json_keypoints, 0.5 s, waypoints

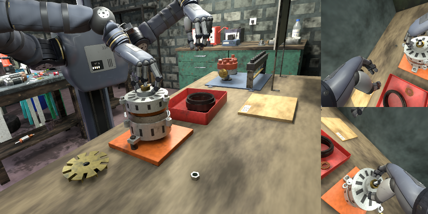R 513 -35 180, 1 0 -100, 90 44 1, 44, tips 16 16 124, 23 75 125, 6 76 125, -10 43 56, -22 41 51. L 514 183 273, 0 0 -100, -96 26 0, 29, tips 15 -25 124, 23 -69 125, 6 -69 125, -9 -40 66, -21 -39 60. Camera 1002 -344 345, -75 55 -37, 62 78 -9
{"right": {"points": [512.3, -35.2, 299.6, 484.2, -48.8, 179.4, 542.2, -20.8, 179.9], "thumb": [15.9, 15.8, 124.3], "index": [23.4, 74.6, 125.1], "middle": [6.2, 75.7, 125.0], "ring": [-10.1, 43.3, 55.8], "little": [-22.1, 41.5, 50.7]}, "left": {"points": [513.9, 183.0, 393.2, 490.1, 189.2, 273.2, 537.3, 176.4, 273.1], "thumb": [14.6, -24.8, 124.3], "index": [23.2, -68.5, 125.1], "middle": [6.1, -68.8, 125.1], "ring": [-9.5, -40.2, 65.6], "little": [-21.4, -38.9, 59.6]}}

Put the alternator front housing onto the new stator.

{"right": {"points": [511.6, -35.1, 283.3, 490.6, -45.9, 163.1, 535.1, -24.2, 163.6], "thumb": [16.4, 41.7, 118.3], "index": [21.6, 60.4, 122.1], "middle": [6.1, 62.3, 121.0], "ring": [-10.3, 43.5, 55.7], "little": [-21.8, 41.5, 50.7]}, "left": {"points": [513.5, 182.0, 393.0, 489.9, 188.1, 273.1, 536.7, 175.4, 273.0], "thumb": [14.9, -25.2, 123.9], "index": [23.2, -68.7, 125.2], "middle": [6.1, -69.0, 125.2], "little": [-21.5, -39.2, 59.5]}}
